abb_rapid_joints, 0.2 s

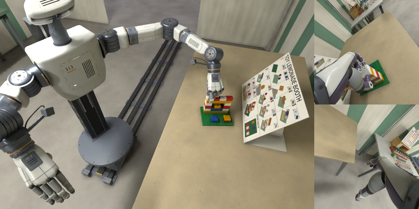R joints 76 59 -41 109 -112 100 -142, 538 -315 273, 0 0 -100, 100 0 0, 96, tips 15 -12 123, 21 106 124, 4 106 125, -13 107 122, -28 104 102. L joints 89 67 -91 76 118 -56 -45, 617 400 108, 7 -6 -100, -70 71 -9, 16, tips 17 -26 105, 18 -68 108, 6 -45 63, -10 -43 56, -22 -42 51. Torso joints 582. Base. Camera 901 -239 838, -47 45 -76, 71 70 -3
T_ROB_R: MoveAbsJ [76.0,58.9,-40.8,109.5,-111.8,99.9,-142.2], vmax, fine, tool0;
T_ROB_R: g_MoveTo 96.0;
T_ROB_R: Set_thumb [15.0,-12.0,123.1];
T_ROB_R: Set_index [21.1,105.6,124.2];
T_ROB_R: Set_middle [4.0,106.3,125.3];
T_ROB_R: Set_ring [-12.5,106.7,121.6];
T_ROB_R: Set_little [-28.1,104.4,102.2];
T_ROB_L: MoveAbsJ [89.1,66.6,-90.6,76.1,117.8,-55.5,-44.9], vmax, fine, tool0;
T_ROB_L: g_MoveTo 15.5;
T_ROB_L: Set_thumb [16.5,-26.0,104.8];
T_ROB_L: Set_index [17.9,-68.4,108.1];
T_ROB_L: Set_middle [6.4,-44.7,63.1];
T_ROB_L: Set_ring [-10.0,-43.3,55.7];
T_ROB_L: Set_little [-22.0,-41.5,50.5];
Set_torso [582.2];
Set_base [0.0,0.0,0.0];

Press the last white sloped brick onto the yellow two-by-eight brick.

T_ROB_R: MoveAbsJ [76.2,58.5,-41.0,109.1,-111.9,100.0,-142.3], vmax, fine, tool0;
T_ROB_L: MoveAbsJ [88.6,66.2,-90.8,75.6,118.0,-55.4,-45.3], vmax, fine, tool0;
T_ROB_L: g_MoveTo 1.0;
T_ROB_L: Set_thumb [17.0,-33.3,102.5];
T_ROB_L: Set_index [18.6,-59.6,105.7];
T_ROB_L: Set_middle [6.5,-44.8,63.1];
T_ROB_L: Set_ring [-10.1,-43.5,55.6];
T_ROB_L: Set_little [-21.4,-41.5,50.9];
Set_base [0.0,-0.1,0.0];
